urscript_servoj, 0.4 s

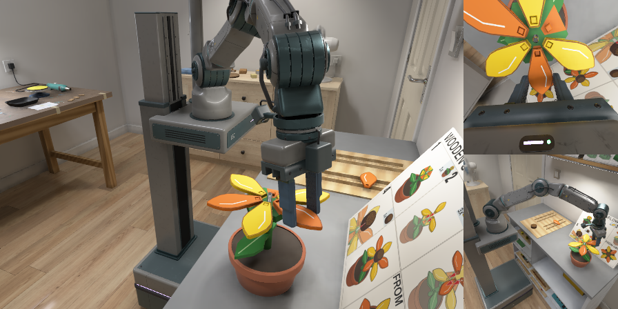R joints 43 57 -24 53 27 66 -36, 498 -560 185, 15 -8 -99, 49 87 1, 44. Torso joints 539. Base. Camera 554 -963 460, -36 84 -41, 92 40 0
servoj([0.7507, 0.9891, -0.4214, 0.9263, 0.4699, 1.1539, -0.6249])
rq_move(153)
set_torso([0.539])
set_base([0.000, 0.000, 0.0000])

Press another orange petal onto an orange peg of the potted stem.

servoj([0.7514, 0.9951, -0.4191, 0.9299, 0.4714, 1.1446, -0.6262])
rq_move(181)
set_base([0.000, 0.000, -0.0003])
